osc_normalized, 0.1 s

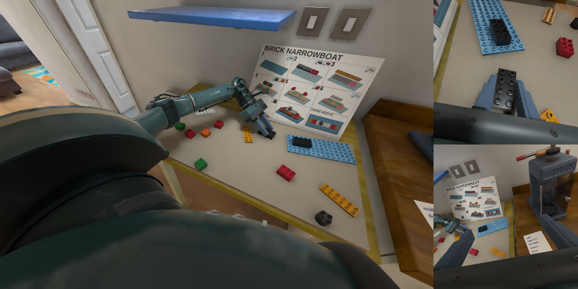R 346 -274 388, 87 33 -38, 34 -94 -5, 110. L 557 189 36, 0 -80 -60, -100 0 -1, 30. Base. Head 41 47. Camera 89 53 423, 51 45 -73, 66 -75 0

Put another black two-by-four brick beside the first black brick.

[0.000, 0.000, 0.000, 0.000, 0.000, 0.000, -1.00, 0.002, -0.004, 0.036, 0.000, 0.000, 0.000, 1.00, 0.000, 0.000, 0.000, 0.000, 0.000]
